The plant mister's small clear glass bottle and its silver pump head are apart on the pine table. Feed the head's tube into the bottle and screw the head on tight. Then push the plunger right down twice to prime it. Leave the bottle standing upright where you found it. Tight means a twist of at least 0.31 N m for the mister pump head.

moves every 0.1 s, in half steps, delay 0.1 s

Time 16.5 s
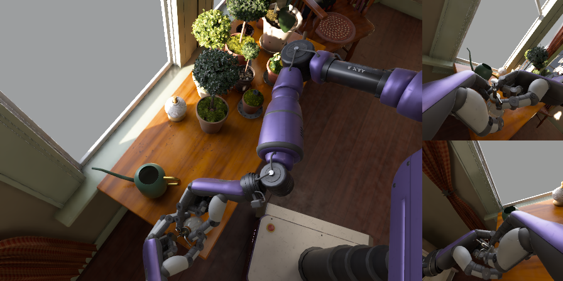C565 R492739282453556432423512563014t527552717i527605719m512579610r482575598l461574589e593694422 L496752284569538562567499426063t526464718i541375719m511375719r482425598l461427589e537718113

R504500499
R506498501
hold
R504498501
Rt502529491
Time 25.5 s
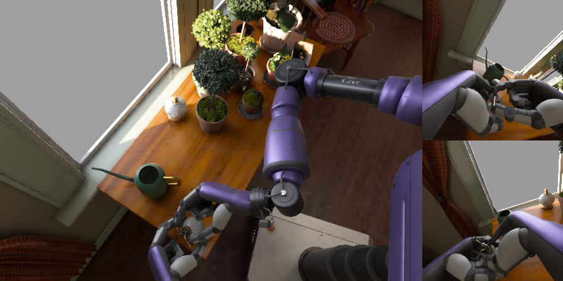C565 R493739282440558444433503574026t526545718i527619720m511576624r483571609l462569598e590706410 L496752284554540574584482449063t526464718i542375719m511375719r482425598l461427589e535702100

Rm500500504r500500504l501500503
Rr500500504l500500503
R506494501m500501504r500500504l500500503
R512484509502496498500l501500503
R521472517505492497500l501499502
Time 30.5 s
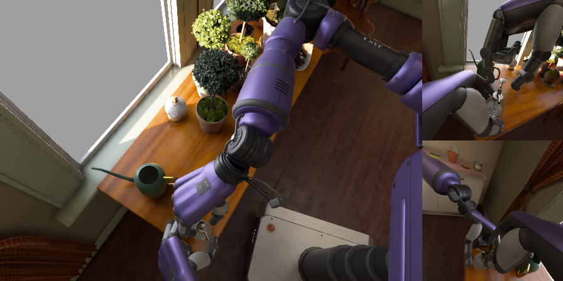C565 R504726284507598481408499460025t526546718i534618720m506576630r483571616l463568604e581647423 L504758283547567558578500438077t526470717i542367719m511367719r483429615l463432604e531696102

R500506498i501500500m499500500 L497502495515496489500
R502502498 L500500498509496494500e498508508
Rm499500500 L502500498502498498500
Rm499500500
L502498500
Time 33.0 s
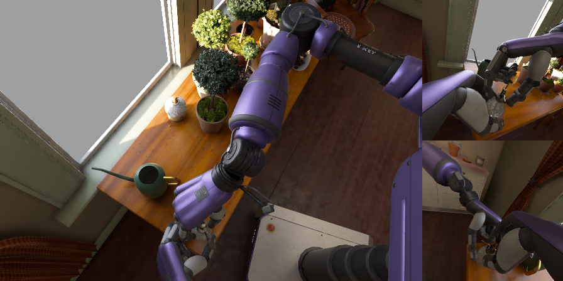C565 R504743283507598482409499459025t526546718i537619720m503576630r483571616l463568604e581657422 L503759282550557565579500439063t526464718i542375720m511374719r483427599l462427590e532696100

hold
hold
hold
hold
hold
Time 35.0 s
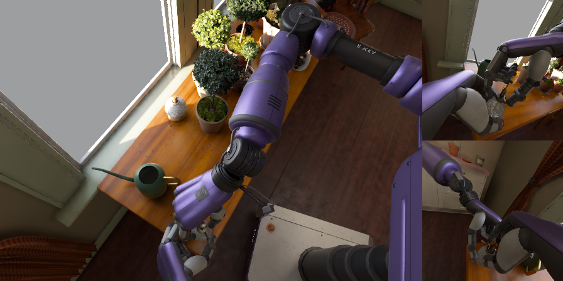C565 R504743283507598482409499459025t526546718i537619720m503576630r483571616l463568604e581657422 L503759282550557565579500439063t526464718i542375720m511374719r482426599l461427590e532696100

hold
hold
hold
hold
Rr499500500
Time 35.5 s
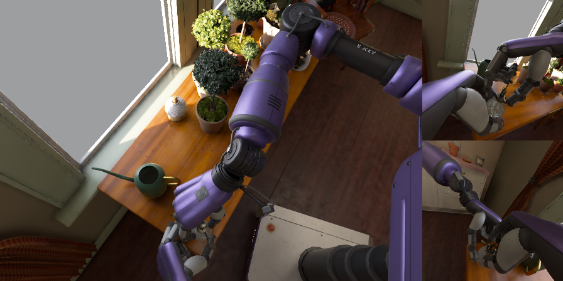C565 R504743283507598482409499459025t526546718i537619720m503576630r483571616l463568604e581657422 L503759282550557565579500439063t526464718i542375720m511374719r482426599l461427590e532696100

hold
hold
hold
hold
hold
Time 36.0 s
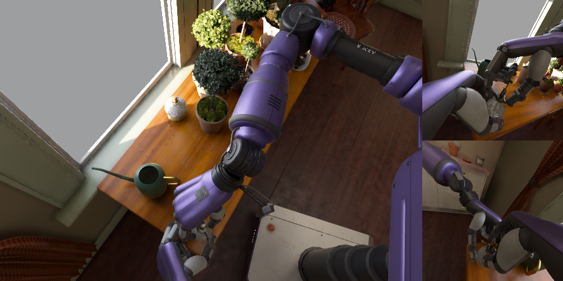C565 R504743283507598482409499459025t526546718i537619720m503576630r482571616l462568604e581657422 L503759282550557565579500439063t526464718i542375720m511374719r482426599l461427590e532696100

Rr501500500
hold
hold
hold
hold
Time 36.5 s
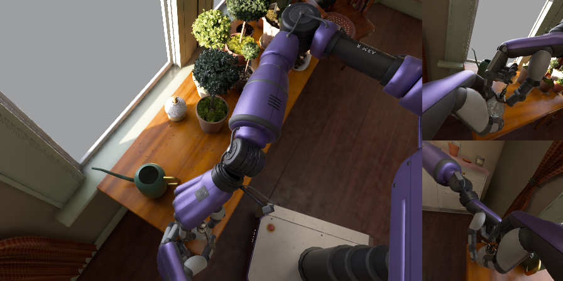C565 R504743283507598482409499459025t526546718i537619720m503576630r483571616l463568604e581657422 L503759282550557565579500439063t526464718i542375720m511374719r482426599l461427590e532696100

hold
hold
hold
hold
hold
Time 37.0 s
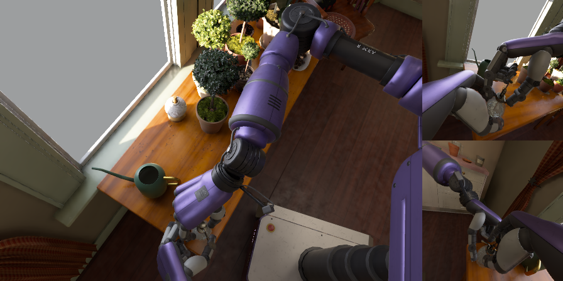C565 R504743283507598482409499459025t526546718i537619720m503576630r483571616l463568604e581657422 L503759282550557565579500439063t526464718i542375720m511374719r482426599l461427590e532696100

Rr499500500
hold
hold
hold
hold
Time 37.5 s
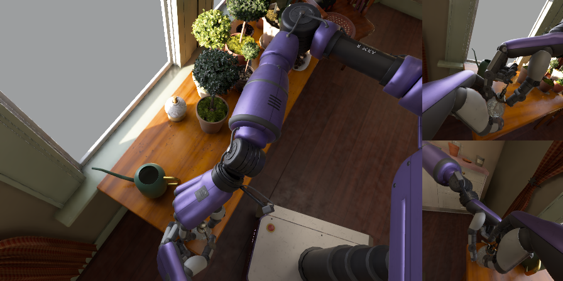C565 R504743283507598482409499459025t526546718i537619720m503576630r482571616l463568604e581657422 L503759282550557565579500439063t526464718i542375720m511374719r482426599l461427590e532696100

hold
Rr501500500
Rt500502500i498504500
Rt500510500i498496500
R504498499502500500500t500513500i498493500
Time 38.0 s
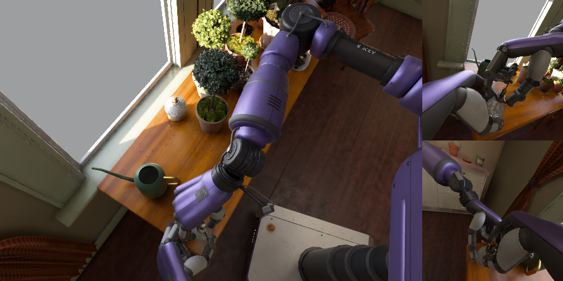C565 R504743283507598482409499459025t526547718i536621720m503576630r483571616l463568604e581657422 L503759282550557565579500439063t526464718i542375720m511374719r482426599l461427590e532696100

R504498499502500498500t500512500i498493500
Rt500498499i499491499
Rt500495499i499490499r499500500
hold
Ri499491499
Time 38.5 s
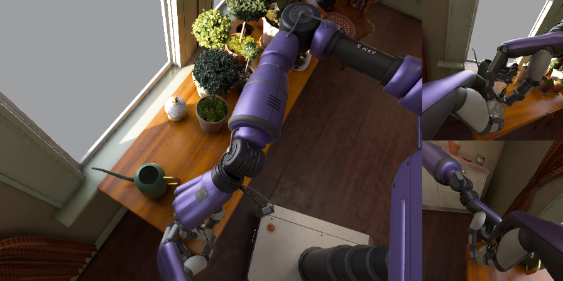C565 R504743284508598483409500459018t526550718i536614720m503574629r482571616l463568604e580657421 L503759283551557565579500439063t526464718i542375719m511374719r482426599l461427590e532696100

Ri499491499
Ri499492499
Rt500506499i498500498m500502501r500500499
Rt501516497i500492497m500501497r500500496l501501497
Rt500500501i497499500m502501501r500499500l501500500
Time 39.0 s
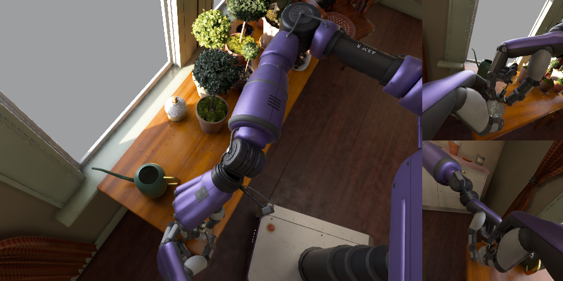C565 R504742284508598483409500459014t526552717i536607719m503576629r482571616l462568604e580657421 L503759283550557565579500439063t526464718i542375719m511374719r482426599l461427590e532696100

Rt501504499i497497499m502500499r500500499l501500499
Rt502515495i498486495m503500496r500501496l501500497
R502500498500504500500t503528491i500476491m503499494r500500495l501501496 L504500499500496500500
R502498498500512500500m503500494r500500495l501501496 L505500497500488500500
R502498500502518500500t503522494i499479493m502500494r500501495l501501496 L511500498500484500500
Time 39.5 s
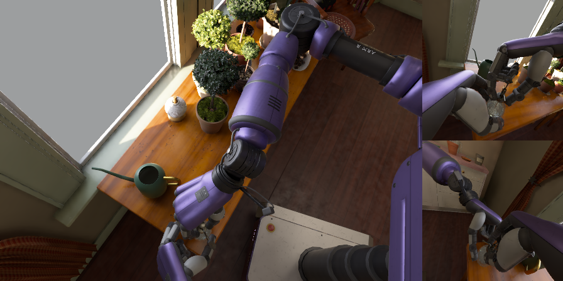C565 R504743283508598482408500462009t525555717i535606718m507575623r482570610l463569600e580657421 L503759282549557566580499440063t527464718i542375720m511374719r482426599l461427590e532696100

R504498501502522500500t504523493i498478492m502500495r500501495l501501496e490510488 L513500499500482500500
R504498501502522500500t505525492i498477491m501500495r500501495l501501496 L513500497500480500500
R504498501502524500500t505527492i500474491m501500495r500501495l500501496 L511500496502478500500e537552500
R504498501502526500500m501500495r500501495l500501496 L511500496502476500500e538550504
R504500501502528500500m501501495r500501495l500501496 L511500498502476500500e537552508
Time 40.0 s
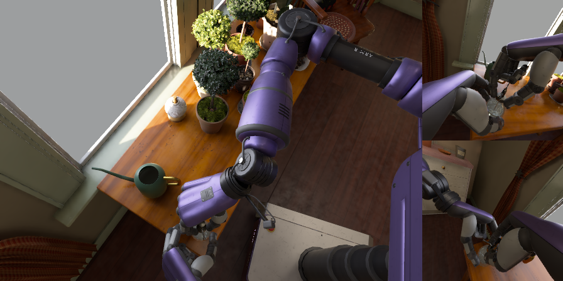C565 R504742283503598480401500483010t525555717i531606718m510576615r483571603l462571593e578660419 L503758282535558573590499457063t527464718i542375720m511374719r482426599l461427590e542706096

R506500501504532499500 L513502499502472500500e538556512
R506500501504536499500t502527492i501474491m501502497r499502498l500502498 L513502497502468500500e541560517
R506500499504540499500 L513502497502466500500e552574527
R506500499506542499500i502473490m501502499r499503499 L511502498502466500500e559584539
R506500499507542497500 L510502500502464500500e563588550
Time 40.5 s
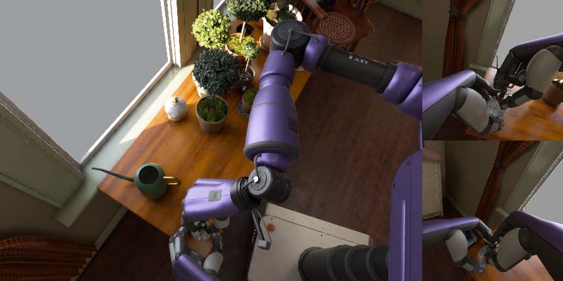C565 R504742283496598479402500519011t526555717i529607719m511578610r482573599l461574589e574664412 L504758282512558580599500486063t527464718i542375720m511375719r482426599l461427590e557723098

R506500499507540497500 L509502498502462498500e563586560
R506500499507540497500t501526492r500501499 L509500498502462500500e561584568
R506500499507542497500 L508500500502462500500e559580578
R507502497507542497500 L508502502500462500500e557574588
R507502497507542497500t500526492e467494432 L508500502500462500500e556568595
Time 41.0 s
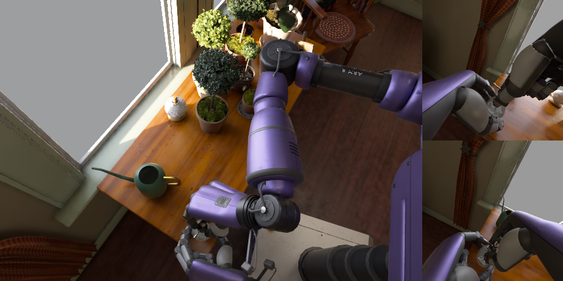C565 R504743284488598482418500557012t526555717i529607719m512579610r482575598l461574589e565669396 L505758282483557580598500521063t526465718i542376719m511375719r482426599l461427590e576747113

R507500497505542495500e463462433 L508502502500462500500e552564601
R507502497505542495500e465446433 L506502501500462498500e549556606
R507500497505540495500t499526492e469444434 L504500503500462498500
R506500499505540495500e474452437 L505500505500460500500
R506500499505538495500e482482441 L505502505500462500500
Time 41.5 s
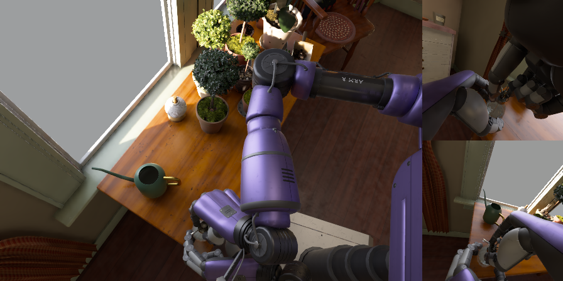C565 R504743283482598489448500585012t525555717i529606719m512579610r482575598l461574589e557661378 L506758282456557569585500553063t524465718i542377719m511376719r482426599l461427590e594763139

R507500497503534495500e488502450 L503502505500466500500e517520595
R507500497503528495500e490500461 L501500504500474498500e493510574
R507500497503518495500e492490470 L500500502500482498500
R506500499503510496500t498526492 L498500502500490500500
L498500500498496500500
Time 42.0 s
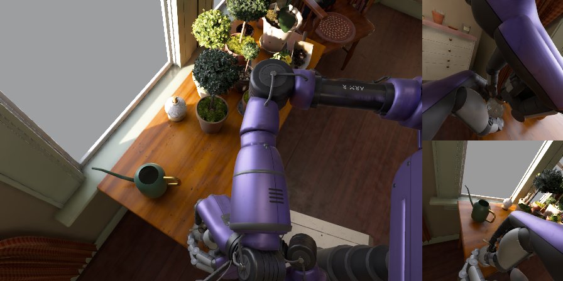C565 R504743284480598495474499596012t524555717i529606719m512579610r482575598l461574589e553657366 L506758282440557557569500573063t525465718i542377719m511376719r482426599l461427590e601768160

hold
hold
R507500497
hold
Rt497526492i503472490
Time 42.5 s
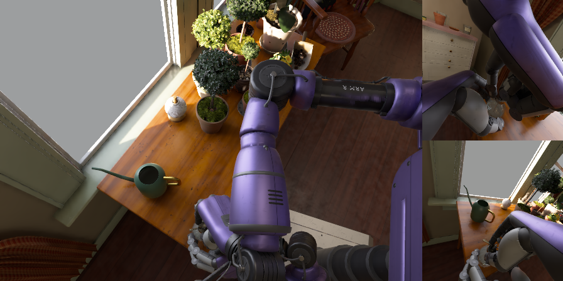C565 R504743284480598495474499597012t524555717i529606719m512579610r482575598l461574589e553657365 L506758282440557556568500573063t525465718i542377719m511376719r482426599l461427590e601769162

L496500497500498500500
hold
hold
hold
hold
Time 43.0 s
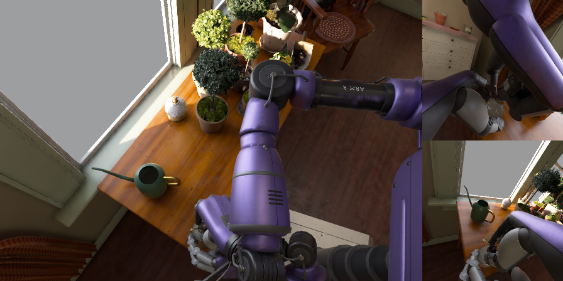C565 R504743284480598495474499597012t523554717i529606719m512579610r482575598l461574589e553657365 L506758282440557556568500573063t525465718i542377719m511376719r482426599l461427590e601769162

Rt496526492
R502498500500500500500
hold
hold
hold
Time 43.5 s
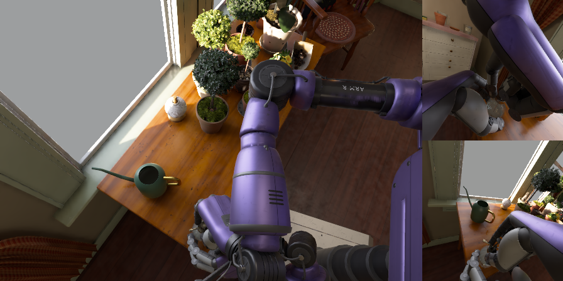C565 R504743284478597495475499597012t522554717i529605718m512579610r482575598l461574589e553657365 L506758282440557556568500573063t526465718i542377719m511376719r482426599l461427590e601769162

Rt498523493i503477492
Rt499510498i501490497
Rt500499500i500501500l500500501
Rt500498500i500502500l500500501
Rt499498500i499503500r501500500l499500500
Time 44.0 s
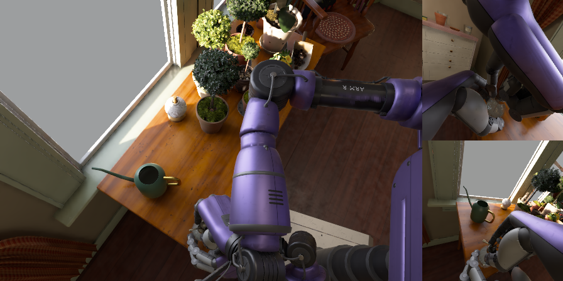C565 R504743284478598495475499597015t523552717i529607719m512579610r482575598l461574589e553657365 L506758282440557556568500574063t525465718i542377719m511376719r482426599l461427590e601769162

Rt499497500i499503500
Rt501494500i498507500m500498507r501497506l501497504
Rt503495500i498508500m500495508r500498506l501499506
Rm499500509r499495507l502498507
Rt503500500m499500505r499498509l503496506
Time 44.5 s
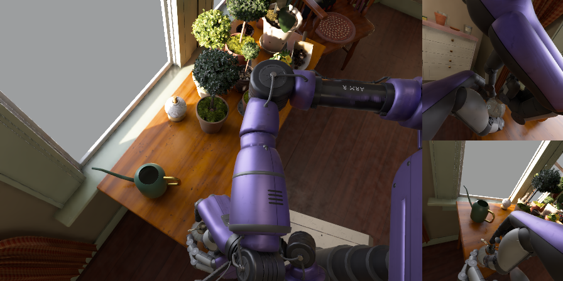C565 R504743284479598496475499597024t524545718i527616719m512575617r484572603l461572594e553657365 L505759282440558555568500574063t526465718i542377719m511376719r482426599l461427590e601769162

Rm500500504r499499508l502496506
Rm500500504r500501506l501498505
Rm500500504r500500504
Rm500500504r500500503l500500503
Rm500500504
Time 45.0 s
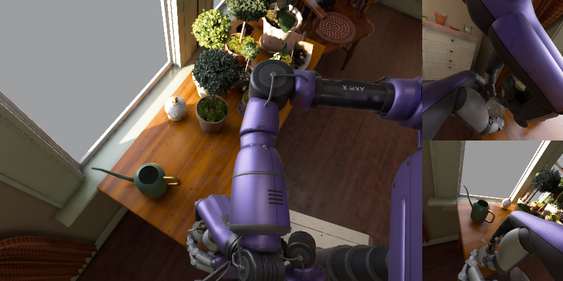C565 R504743284480598495474499597025t526546717i527618719m511576624r483570614l463568602e553657365 L505759282440558555568500574063t526465718i542377719m511376719r482426599l461427590e601769162

Rm500500504
Rm499500504r500500501
R504488499501494496500m499501503 L502498500500504500500
R507476497501486496500e501464516 L500498500500510500500
R504460499500480498500e501418525 L498498498500518502500
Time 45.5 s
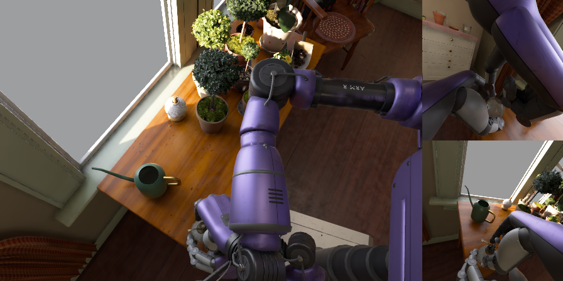C565 R504741284481598495471499596025t526546717i527618719m511576629r483570616l462568604e553656365 L505759282441558557569499572063t526465718i542377719m510376719r482426599l461427590e601769161

R504448501500472498500e506388530 L497498493500524502500
R502444500498464498500m500500501e514402542 L495498493500530500500
R500450502498456498500e520440559 L495498493500536500500
R500470502499450496500e525466575 L493500492500544500500e459462391
R498482502498444498500 L491500492500548500500e478458391
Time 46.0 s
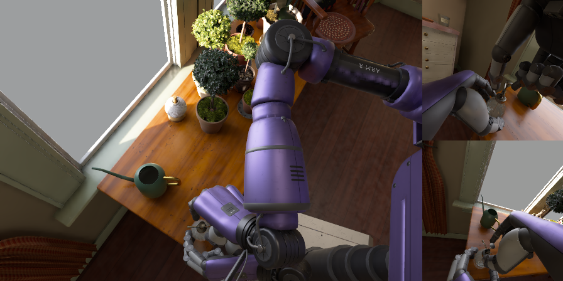C565 R505730283484598490441499580025t526546717i527619719m511576630r483570616l462568604e555632374 L505759282459558570586500551063t527465718i542377719m510376719r482426599l461427590e592764142

R500490502498440500500e535510597 L491500492502550502500e477454397
R501496504498440500500 L493500494502550502500e466450407
R497500504496442501500 L491500494502548500500e455446421
R496496501496444501500m499500500 L491500494502546500500e435436429
R500496502496446501500 L491500496502544502500e412422433
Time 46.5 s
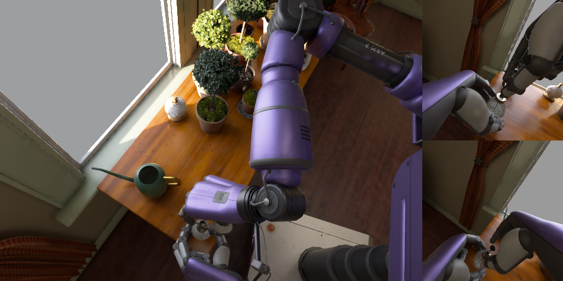C565 R505729283494599484406500535025t526546717i527618719m511576630r483570616l462568604e564628396 L505759283497558581600499504063t527465718i542376719m511376719r482426599l461427590e584750115

R498496502496450501500 L491500496502540502500e407420448
R498498502494454501500 L491500494500538500500e414426464
R498498500494458501500i501500500 L491498494500534500500e423434480
R498500502496462501500m499501500 L491498496500530500500e426440491
R498506502496464501500 L490498498500528500500e428446501
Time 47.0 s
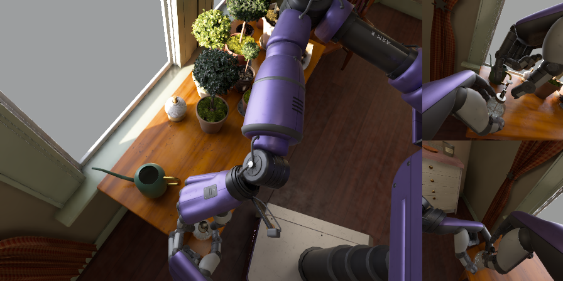C565 R504729283503599484401501488025t526546717i528618719m510576630r483570616l462568604e574627412 L505759283528557577594500466063t527465718i542376719m511376719r482426599l461427590e562730100

R500518500496466501500 L490498498500528500500e433450508
R498528502496468501500 L492498498500526500500
R500542500496472501500m499500500 L492498498500522500500
R500552500496480501500 L492498498498516502500
R502548500496486501500 L494498499498510502500
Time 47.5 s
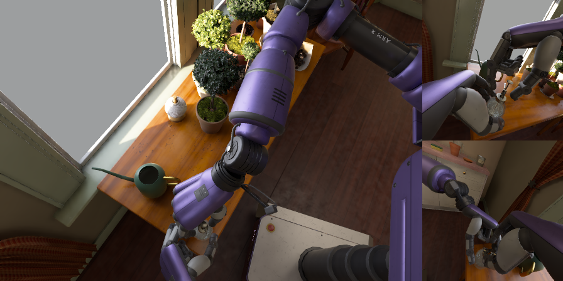C565 R504736283509598485410502457026t526546717i529618719m509576630r483570616l462568604e577629417 L504759283547557568582500443063t527465718i542376719m510376719r482426599l461427590e546715100

R500536500496492501500i501500500m498500500 L498498500500508502500e477496520
R502520500498496502500
R502508500i501500500 L500498498500500500500
R502500500500502502500
Rm499500500
